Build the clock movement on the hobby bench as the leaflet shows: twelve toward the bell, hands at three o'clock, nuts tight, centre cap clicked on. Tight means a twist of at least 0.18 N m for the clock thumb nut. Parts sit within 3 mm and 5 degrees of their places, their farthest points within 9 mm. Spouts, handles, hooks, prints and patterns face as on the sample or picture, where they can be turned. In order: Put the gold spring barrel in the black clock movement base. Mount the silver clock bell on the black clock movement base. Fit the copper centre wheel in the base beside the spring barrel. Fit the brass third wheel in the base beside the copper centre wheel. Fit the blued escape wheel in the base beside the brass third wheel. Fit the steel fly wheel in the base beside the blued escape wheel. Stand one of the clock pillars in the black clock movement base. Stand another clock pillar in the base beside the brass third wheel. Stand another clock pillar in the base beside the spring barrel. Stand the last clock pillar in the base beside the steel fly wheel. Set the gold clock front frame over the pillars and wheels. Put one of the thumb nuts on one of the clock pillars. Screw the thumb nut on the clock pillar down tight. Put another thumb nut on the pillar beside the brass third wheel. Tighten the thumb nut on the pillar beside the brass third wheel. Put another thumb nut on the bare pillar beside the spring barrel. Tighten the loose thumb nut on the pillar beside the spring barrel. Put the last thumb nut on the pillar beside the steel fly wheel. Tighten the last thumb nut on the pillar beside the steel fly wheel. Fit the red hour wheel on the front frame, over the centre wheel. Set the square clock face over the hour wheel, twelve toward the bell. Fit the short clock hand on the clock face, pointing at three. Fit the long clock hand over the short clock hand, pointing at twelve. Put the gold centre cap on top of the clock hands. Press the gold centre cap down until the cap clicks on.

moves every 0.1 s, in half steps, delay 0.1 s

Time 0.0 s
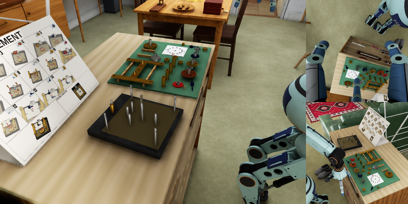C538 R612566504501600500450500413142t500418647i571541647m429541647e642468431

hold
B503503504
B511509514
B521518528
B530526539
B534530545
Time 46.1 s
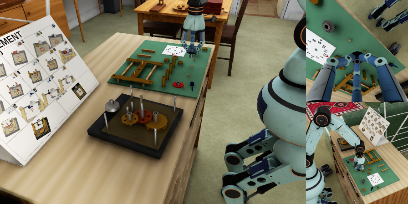C538 R542604476501600500487500401011t500487646i512507646m488506646e588478441

R425488386499470501500
R425488386499468501500
R424488385499466501500
R424488385497464500500
R422488386497462500500
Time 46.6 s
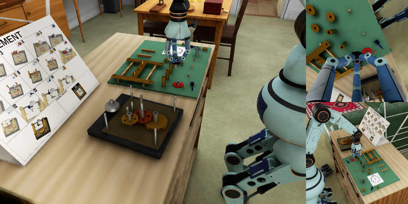C538 R519600443501600501520500402011t500487646i512507646m488506646e581479428

R424488388499462501500
R424488385497464503500
R425490386497466503500
R424490385499466501500
R422488386499468501500
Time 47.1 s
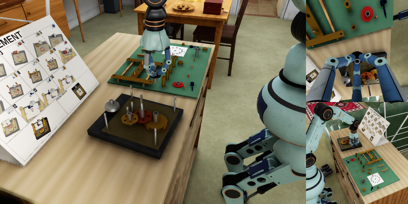C538 R499597412501600501551500414011t500487646i512507646m488506646e570485417

R424488388499472501500
R432492396499476501500
R441496412499482501500m509496496
R460504441499490501500
R478512468
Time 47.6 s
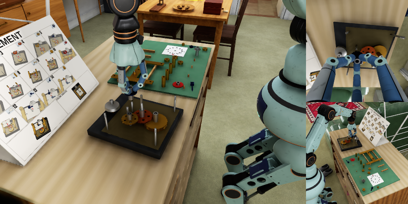C538 R483595388500600501566500425011t500487646i512507646m488506646e560494408

R490510487497498500500
R496506496
hold
hold
R500500500
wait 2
R500506500
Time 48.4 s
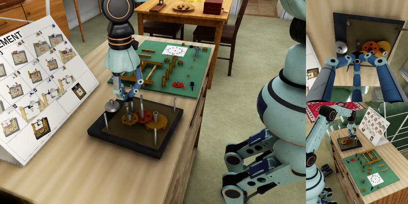C538 R481597385500600500567499426011t500487646i512507646m488507646e557498405

R501512499503500500500
R501514499
R500514500
R500516500
R500520500
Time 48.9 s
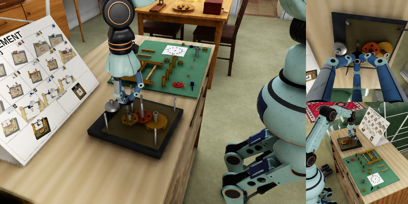C538 R481601385500600501567500426011t500487646i512507646m488507646e555499405

R500530500
R500538500
R500534500
R500522500
R500510500
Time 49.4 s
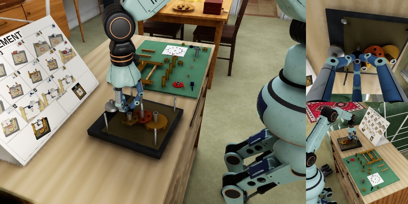C538 R481609385500600501567500426011t500487646i512507646m488507646e553503404

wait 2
R500502500t500503499i495498498m505498498
Rt500500501i499500500m501500500
Rt500498500i502501500m498501500
Rt500496500i504502500m496502500
Rt500494500i505503500m495503500
Rt500493500i505503500m494503500
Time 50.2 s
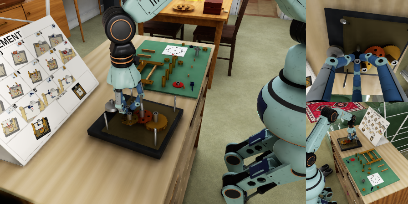C538 R481609385500600501567500426016t500484646i514508646m486508646e553503404

Rt500493501i505503501m494503501
Rt500498500i505503501m495503501
R500492500m496503501
R500476500t500501500m496502501
R511464517500508500500i500500501m500500501
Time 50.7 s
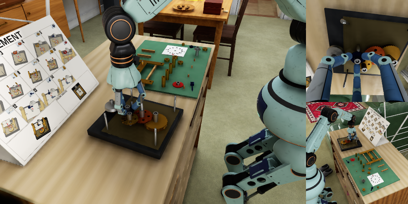C538 R481609385500600501567500426029t500478646i520511646m481511646e553503404

R529464547500520500500i498499500m502499500
R546474578500534500500
R560486598500546500500
R568494609500556500500
R569498614501566499500
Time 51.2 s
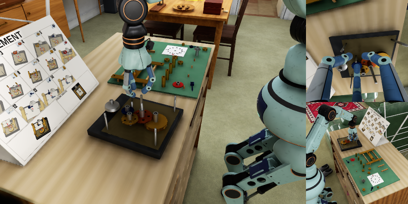C538 R492601403500600500543500410027t500479646i519511647m481511647e565489415

R571500615501572499500
R569500614501576499500
R571498615501580499500
R569498614501582499500
R569500614500584500500
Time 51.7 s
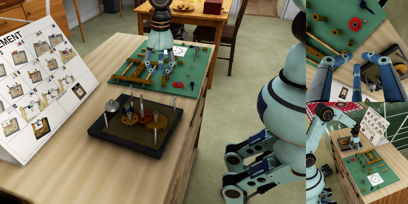C538 R511601434500600500473500404027t500479646i519511647m481511647e577481427

R568500612500584500500
R569500614501582499500
R571498615501582499500
R569500614501578499500
R571500615501576499500
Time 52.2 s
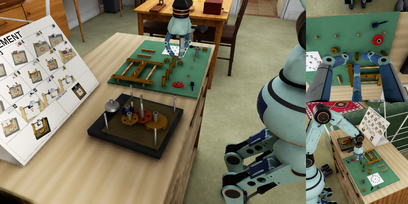C538 R530601465500600500413500451027t500479646i519511647m481511647e586478436

R571500615501570499500
R571500615501564499500
R564500608501554499500
R557504598501544499500
R543508575501530499500
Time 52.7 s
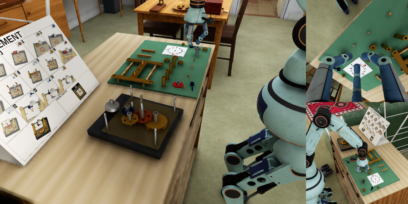C538 R549601494500600499400500508027t500479646i519511647m481511647e590480447

R526514542501516499500
R511514520503508500500
R504510510
R503504506
hold
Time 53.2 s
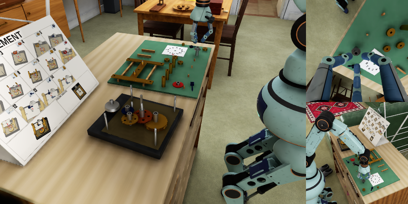C538 R554604503500600500402500520027t500479646i519511647m481511647e590481451

hold
hold
R500512497499500499500
R501524499499502499500
R501532499497502500500
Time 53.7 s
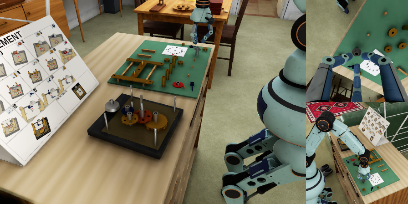C538 R554606503500600500402500520027t500479646i519511647m481511647e589482452

R501536499
R500530500
R500522500
hold
hold
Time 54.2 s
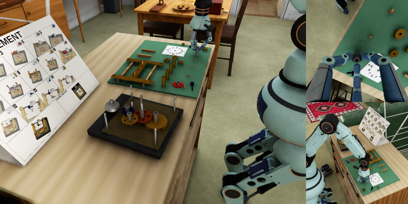C538 R554613503500600499402501521027t500479646i519511647m481511647e586485456

hold
Rt500505500i496497500m504497500
hold
Rt500505500i496497500m504497500
Rt500505500i495498500m505497500
Rt500502499i496498498m504498498
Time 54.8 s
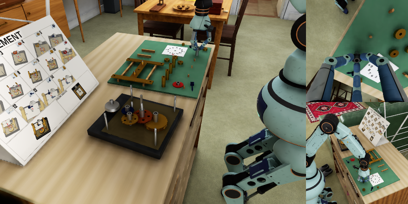C538 R554613503500600499402500521017t500484646i515508647m485508647e586485456

Rt500505497i492496496m508496496
Rt500507496i490494494m510495494
hold
R500494500
R500482500
